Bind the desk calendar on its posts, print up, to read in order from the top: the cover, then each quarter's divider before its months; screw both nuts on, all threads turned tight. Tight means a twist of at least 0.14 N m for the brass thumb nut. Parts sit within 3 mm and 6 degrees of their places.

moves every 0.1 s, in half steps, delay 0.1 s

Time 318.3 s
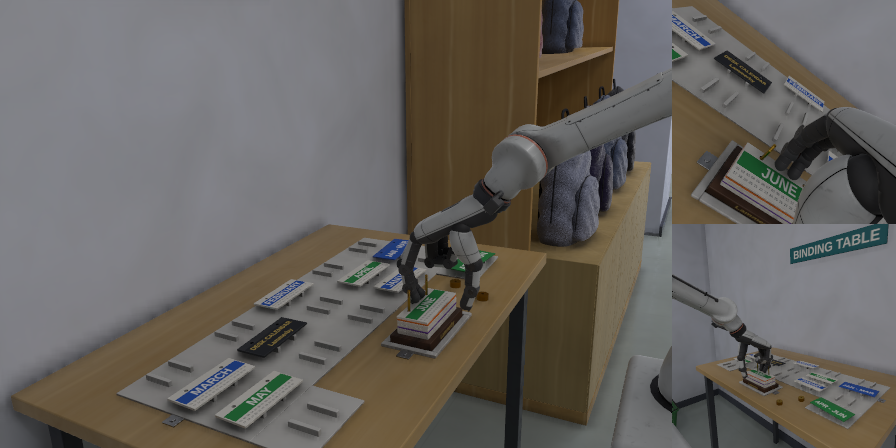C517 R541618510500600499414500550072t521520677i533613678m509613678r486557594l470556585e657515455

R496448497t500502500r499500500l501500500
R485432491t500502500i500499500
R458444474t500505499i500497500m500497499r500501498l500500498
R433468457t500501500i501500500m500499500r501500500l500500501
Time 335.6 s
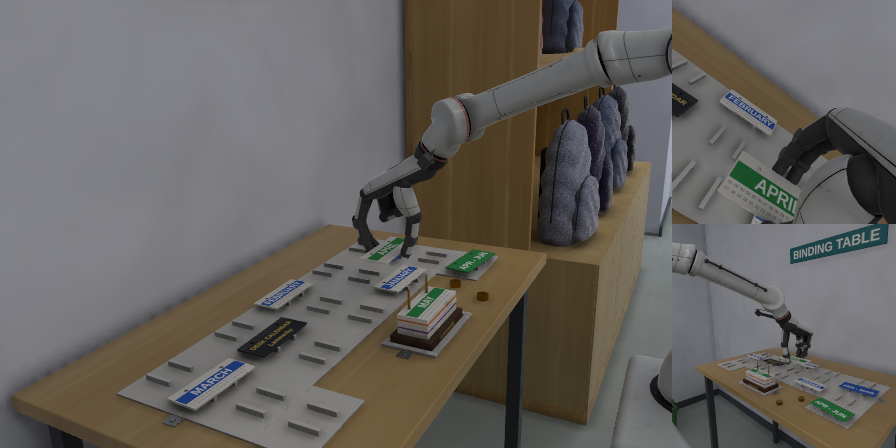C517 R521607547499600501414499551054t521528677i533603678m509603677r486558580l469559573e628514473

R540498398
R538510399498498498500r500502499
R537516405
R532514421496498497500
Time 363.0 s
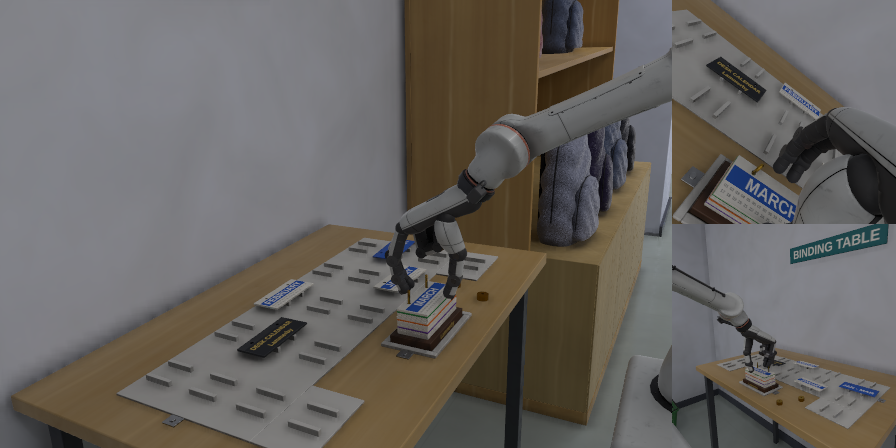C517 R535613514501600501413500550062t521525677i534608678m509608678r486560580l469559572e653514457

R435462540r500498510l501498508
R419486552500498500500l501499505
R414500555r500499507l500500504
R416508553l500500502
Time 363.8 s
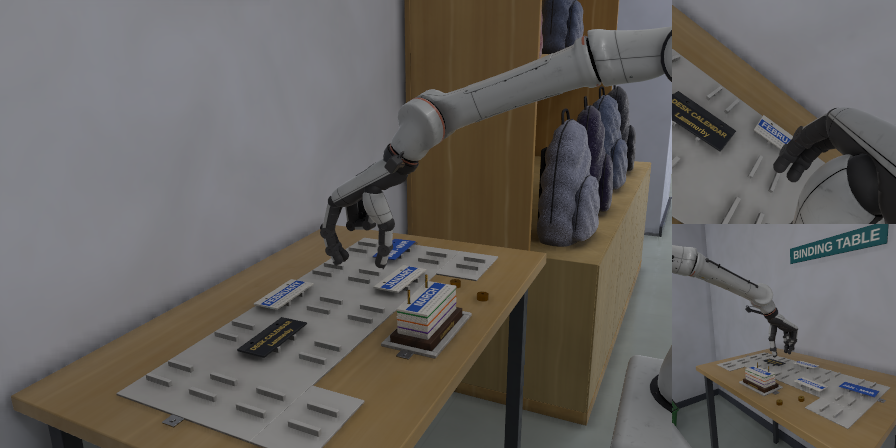C517 R503606532502600500413502549064t521524677i534609678m509609678r486557593l469556583e622515473

R416516553l501499501
R414516555
R416520553
R421526550501500504500
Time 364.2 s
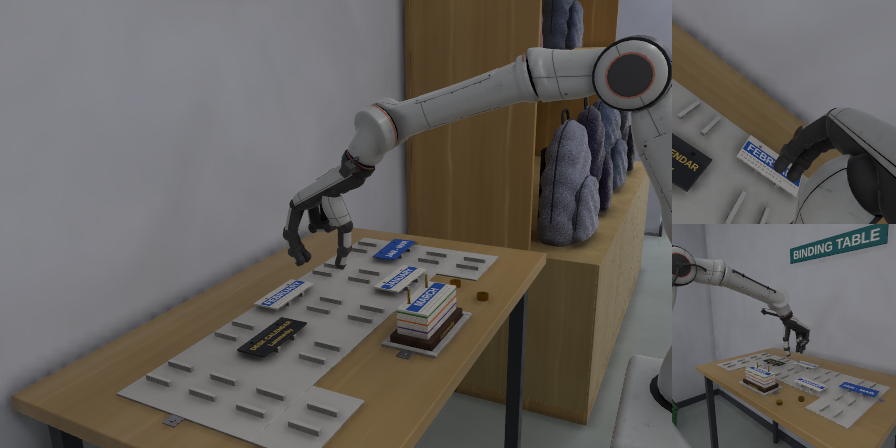C517 R484610544502600500412502548064t521524677i534609678m509609678r486557594l470555584e603523484

R426534547
R444544538
R463548525
R481536513501500504500
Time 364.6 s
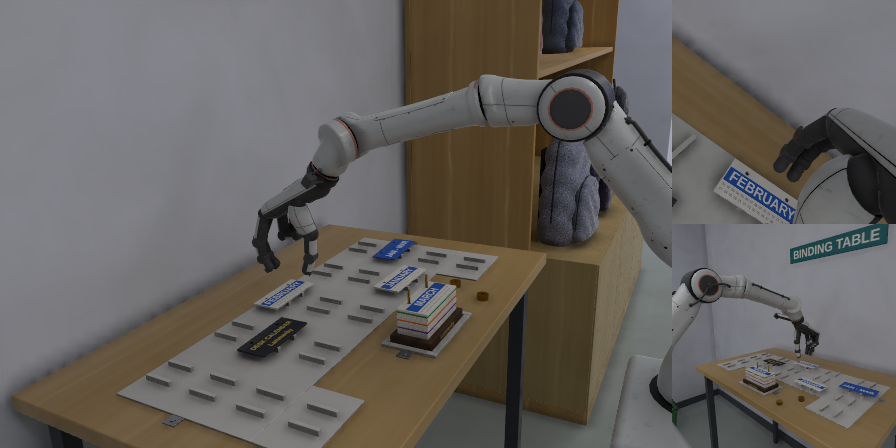C517 R468618553502600499412502547064t521524677i534609678m509609678r486557594l470555584e588534492

R493524505
hold
R502502500
R502498500
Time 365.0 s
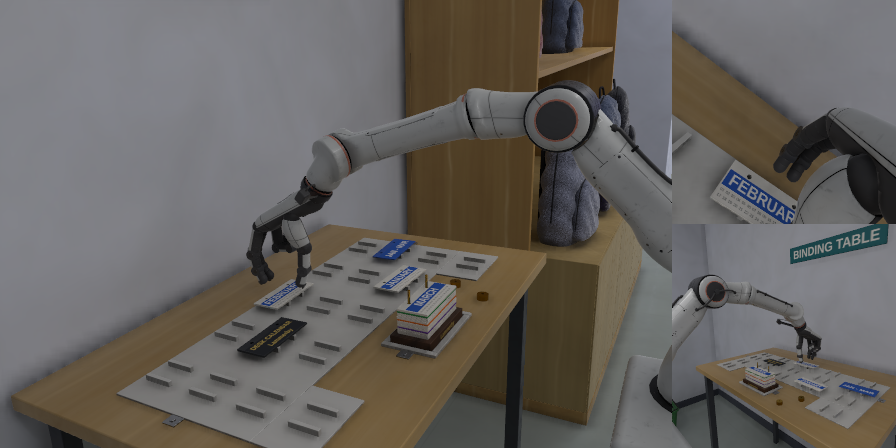C517 R465624554501600500412501547064t521524677i534609678m509609678r486557594l470555584e585537494

hold
R502500498
R502506498
R502516498
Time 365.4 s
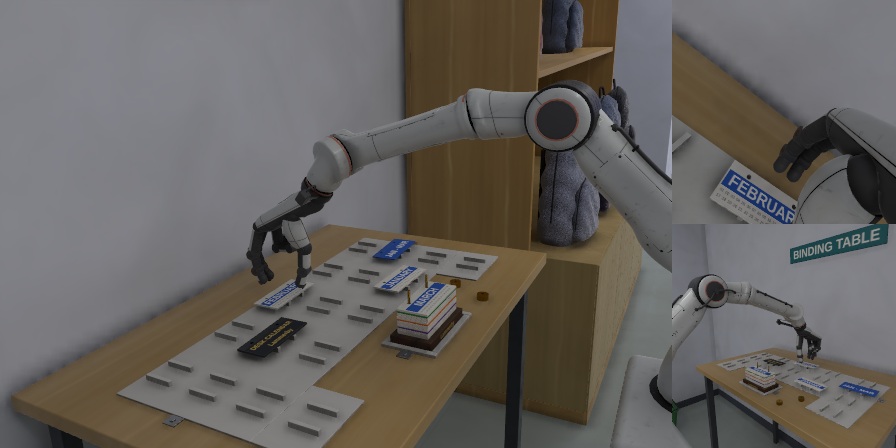C517 R465624555500600500412500547064t521524677i534609678m509609678r486557594l470555584e586537494

R502528498
R502532498
R502524500
R502514500
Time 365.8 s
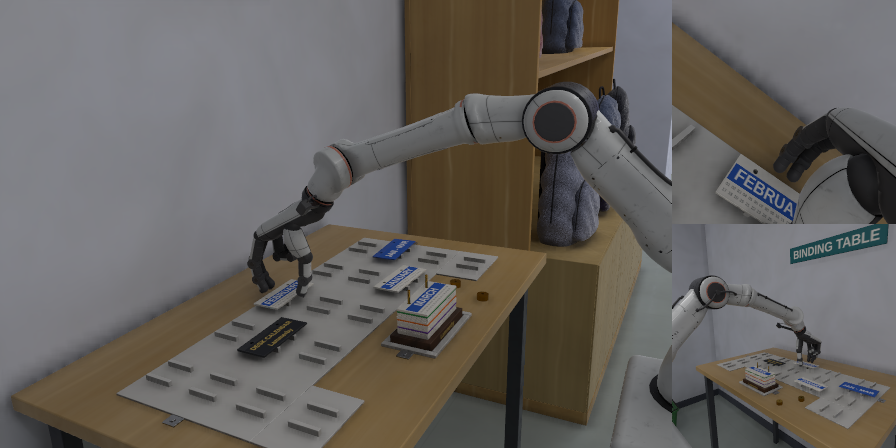C517 R465630554500600500412500547064t521524677i534609678m509609678r486557594l470555584e585538494

hold
hold
hold
Rt500503500i500497500m500497500
Rt500505500i500495500m500495500
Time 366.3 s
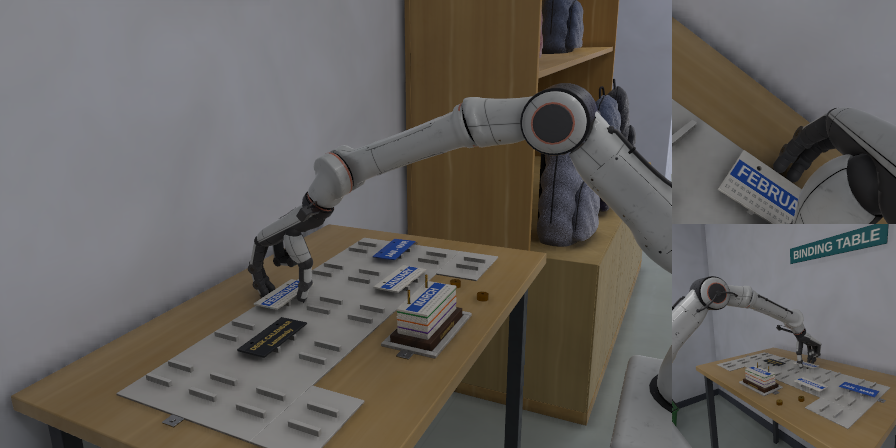C517 R465632554500600500412500547063t521524677i534609678m509609678r486557594l470555584e584539495

Ri500495500
Rt500505500i500495500m500495500
Rt500499500i499500500m500495500
Rt500503500i499499500m499499500
Rt501507499i499497499m499498499r500500496l500501497
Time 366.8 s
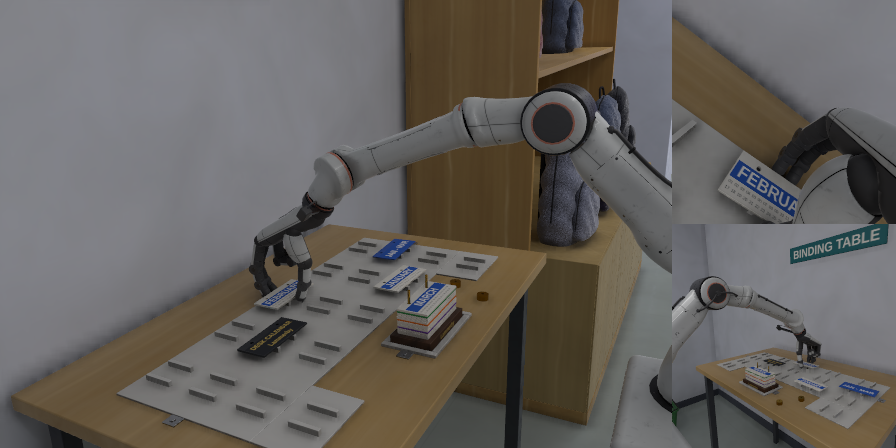C517 R465632554500600500412500547056t521526677i534604678m509603678r486557594l470555584e584539495

Rt501510498l501500496
R502496500i500495500m500496499r500500496l501501496
R502486500t500508499i500495500r500500496l501501496
R504470499r500500496
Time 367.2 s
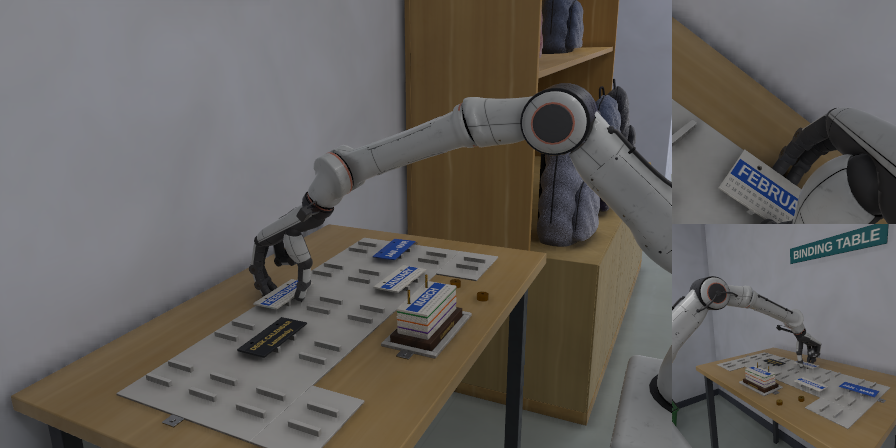C517 R465631554500600500412500547054t522529676i533604678m509604678r486557590l470556580e584539495

R514446492r500500496l500501497
R528430483r500501496l500501497
R551436467
R574454455r499501496l500501497
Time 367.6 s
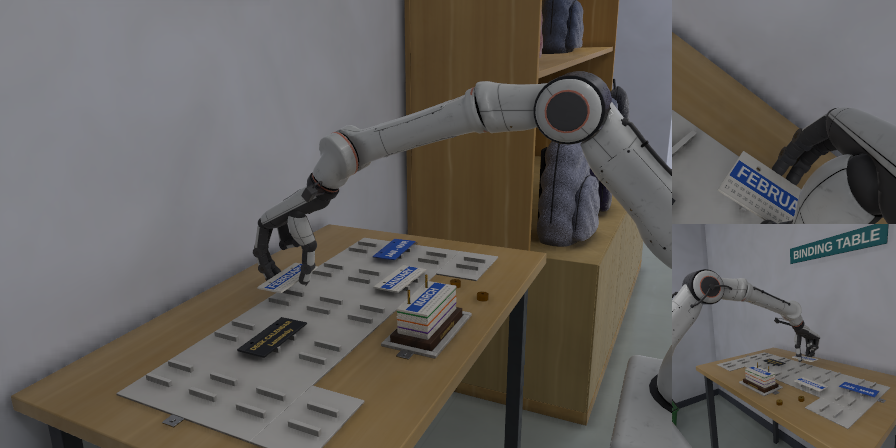C517 R470620552499600500412499547054t521528677i534604678m509603678r486557585l470558576e589534492

R585468449500502498500
R590470446r499501497l500501497
R590472444
R588474444r500502498
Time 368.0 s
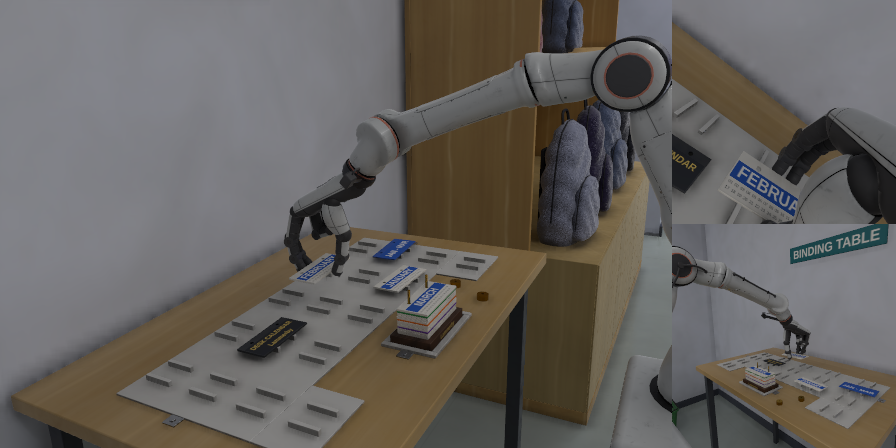C517 R488613541499600501413498548054t521528677i534603678m509603678r486558581l469559573e605521482

R588474444
R588474446499502496500
R590478446r499502499
R590486444
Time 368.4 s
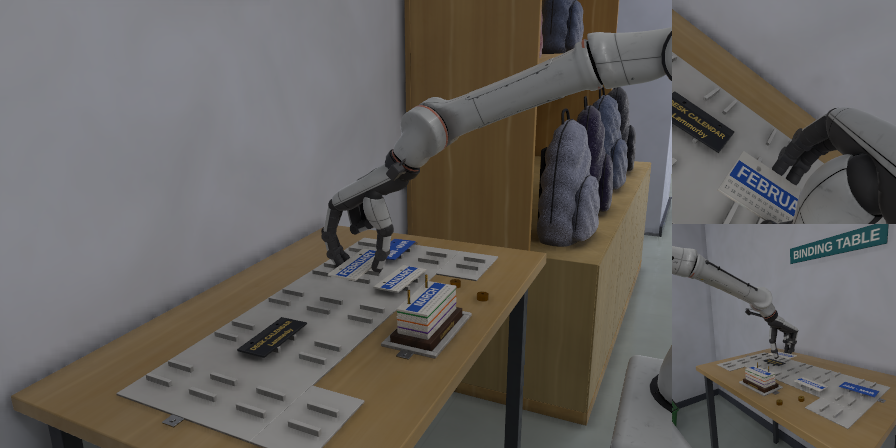C517 R507607530499600502413498549054t521528677i534603678m509603678r486560580l469559572e625514472

R590498444
R587510448
R578516454499502496500
R562514463
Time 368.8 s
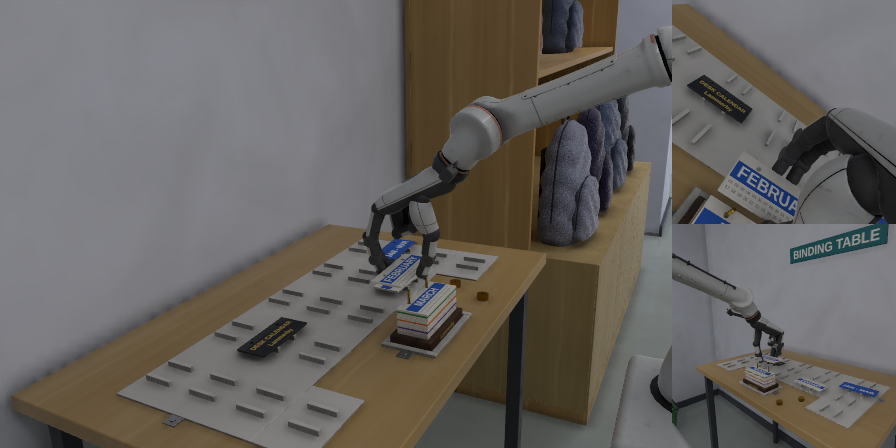C517 R527607519499600502413499550054t521528677i534603678m509603678r485561579l469559572e644513461

R541510475
R525506485
R512504492
hold
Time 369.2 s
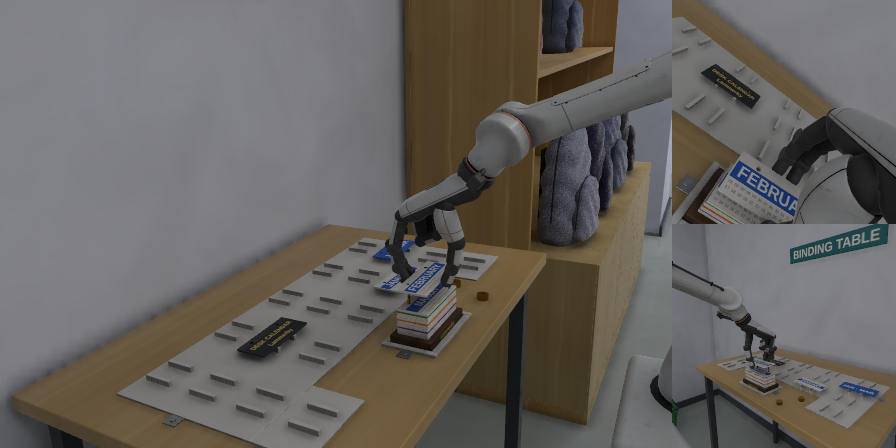C517 R535609514500600502414499550054t521528677i534603678m509603678r485561579l469559572e654514456

hold
hold
R502500500498500500500
R502502500495498503500
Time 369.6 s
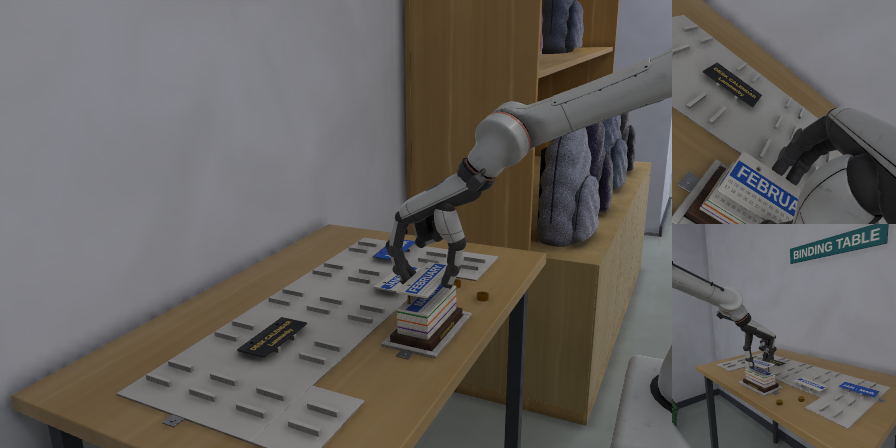C517 R535610514501600501413500550054t521528677i534603678m509603678r485561579l469559572e654514456

R502502502495498505500
R502504502
R500508502498500502500
R500510500
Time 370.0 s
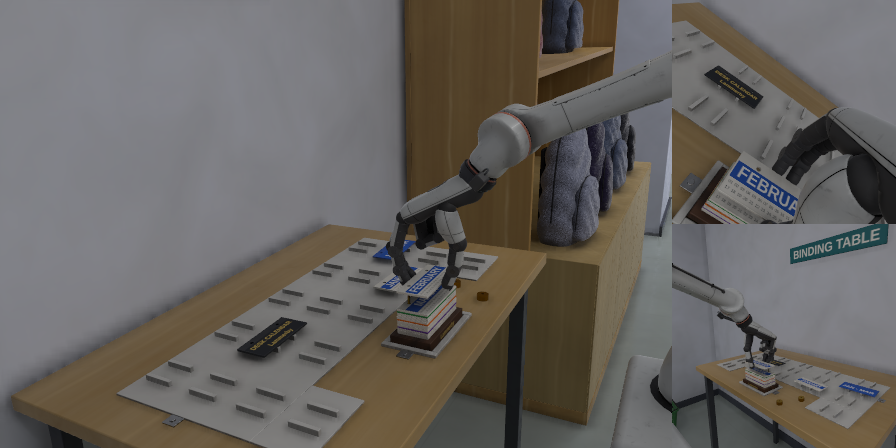C517 R535610514499600498413500549054t521528677i534603678m509603678r485561579l469559572e654514456

R500510500
R502508500
R502508500
R500508500
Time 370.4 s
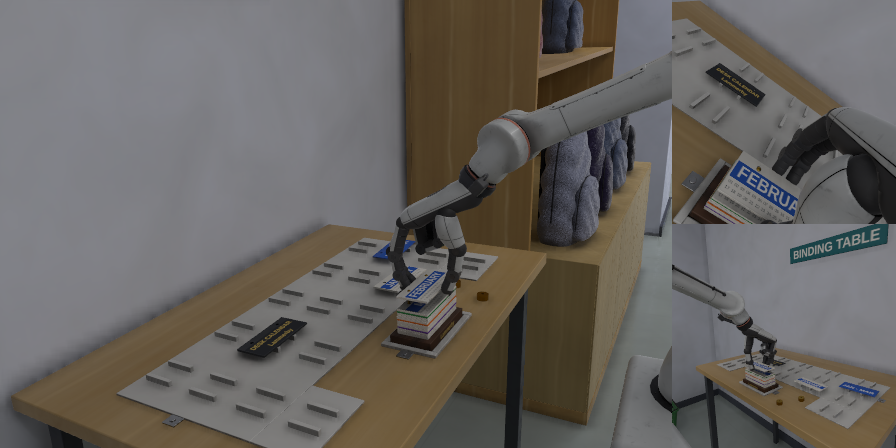C517 R535613514499600498413500549054t521528677i534603678m509603678r485561579l469559572e653514456

R500510500
R502510500
R502508500
R500508500
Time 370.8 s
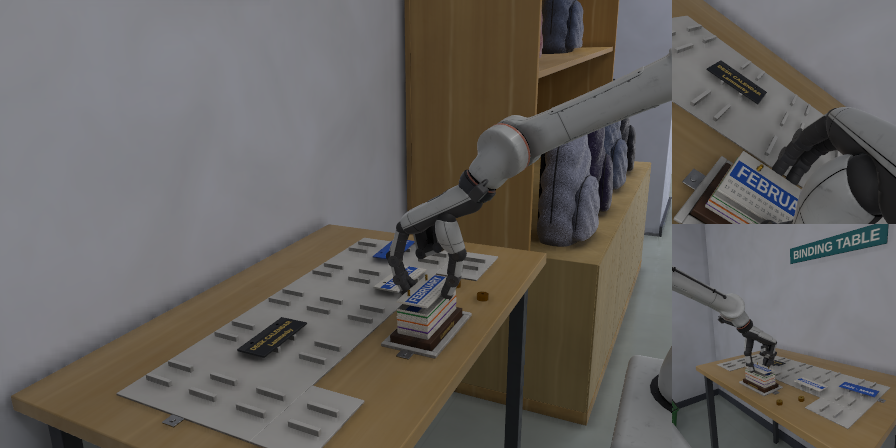C517 R535615514499600498413500549054t521528677i534603678m509603678r485561579l469559572e652514457

R500510500
R502510500
R502508500
hold
